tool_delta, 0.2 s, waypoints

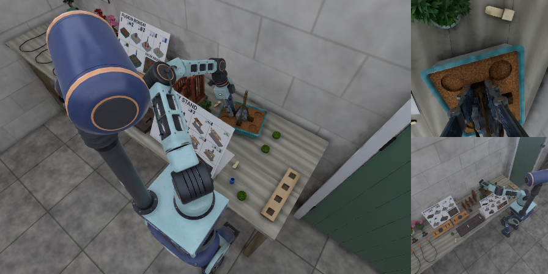R 131 948 823, 32 94 -13, 40 0 92, 25. Base. Camera 1026, -1 82 57, 100 1 0

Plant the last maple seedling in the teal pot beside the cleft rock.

R501500503501501501516
